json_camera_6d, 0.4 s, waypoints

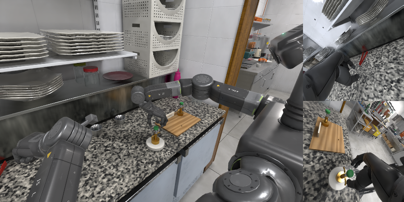R 27 133 874, -4 90 44, 98 -6 19, 47, tips 15 15 124, 24 78 125, 6 77 125, -10 40 66, -22 40 59. L -334 177 471, -36 79 51, 87 48 -14, 9, tips 15 -29 124, 15 -64 125, 6 -44 74, -10 -40 66, -21 -39 60. Base. Camera 1471, 4 -90 -43
{"right": {"position": [0.027, 0.133, 0.874], "rotation": [-0.199, -0.437, 0.877, 0.979, -0.055, 0.194], "gripper": 0.047, "thumb": [0.015, 0.015, 0.124], "index": [0.024, 0.078, 0.125], "middle": [0.006, 0.077, 0.125], "ring": [-0.010, 0.040, 0.066], "little": [-0.022, 0.040, 0.059]}, "left": {"position": [-0.334, 0.177, 0.471], "rotation": [0.348, -0.390, 0.852, 0.868, 0.479, -0.136], "gripper": 0.009, "thumb": [0.015, -0.029, 0.124], "index": [0.015, -0.064, 0.125], "middle": [0.006, -0.044, 0.074], "ring": [-0.010, -0.040, 0.066], "little": [-0.021, -0.039, 0.060]}, "base": [0.000, 0.000, 0.000]}

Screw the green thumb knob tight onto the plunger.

{"right": {"position": [0.044, 0.105, 0.851], "rotation": [-0.458, -0.468, 0.755, 0.886, -0.171, 0.432], "gripper": 0.047, "thumb": [0.015, 0.016, 0.124], "index": [0.024, 0.078, 0.125], "middle": [0.006, 0.078, 0.125], "ring": [-0.010, 0.041, 0.065], "little": [-0.021, 0.040, 0.060]}, "left": {"position": [-0.334, 0.177, 0.471], "rotation": [0.348, -0.390, 0.853, 0.867, 0.479, -0.135], "gripper": 0.010, "thumb": [0.015, -0.029, 0.125], "index": [0.016, -0.064, 0.126], "middle": [0.006, -0.044, 0.075], "ring": [-0.010, -0.040, 0.066], "little": [-0.021, -0.039, 0.060]}, "base": [0.000, 0.000, 0.000]}
